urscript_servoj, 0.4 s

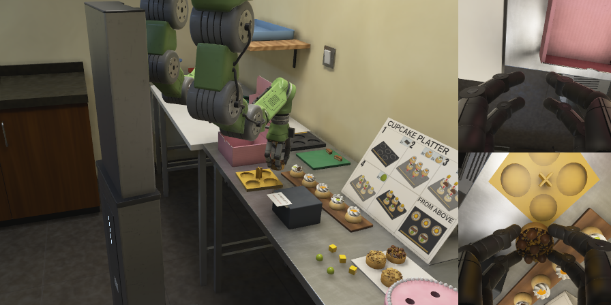R joints -37 -11 57 52 41 -121 43, 418 53 101, 0 -1 -100, 82 58 0, 31, tips 19 -23 146, 18 24 146, -18 23 146, -18 -24 146. L joints 44 -19 59 68 52 -137 98, 356 462 144, 0 0 -100, 0 -100 0, 24, tips 18 20 147, 18 -20 147, -18 -20 147, -18 20 146. Torso joints 840. Base. Camera -341 -1073 724, 41 82 -40, 90 -45 2
servoj([-0.6412, -0.1977, 0.9876, 0.9134, 0.7154, -2.1065, 0.7480]) # right
rq_move(193) # right
set_thumb([0.019, -0.023, 0.146]) # right
set_index([0.018, 0.024, 0.146]) # right
set_middle([-0.018, 0.023, 0.146]) # right
set_ring([-0.018, -0.024, 0.146]) # right
servoj([0.7639, -0.3374, 1.0222, 1.1901, 0.9053, -2.3941, 1.7128]) # left
rq_move(206) # left
set_thumb([0.018, 0.020, 0.147]) # left
set_index([0.018, -0.020, 0.147]) # left
set_middle([-0.018, -0.020, 0.147]) # left
set_ring([-0.018, 0.020, 0.146]) # left
set_torso([0.840])
set_base([0.000, 0.000, 0.0000])

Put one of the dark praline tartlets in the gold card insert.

servoj([-0.7006, -0.1207, 0.9517, 0.8464, 0.7023, -2.0673, 0.7951]) # right
rq_move(222) # right
set_thumb([0.019, -0.015, 0.143]) # right
set_index([0.018, 0.013, 0.143]) # right
set_middle([-0.018, 0.012, 0.143]) # right
set_ring([-0.018, -0.013, 0.143]) # right
servoj([0.7630, -0.3416, 1.0250, 1.1925, 0.9067, -2.3955, 1.7147]) # left
set_ring([-0.018, 0.020, 0.147]) # left
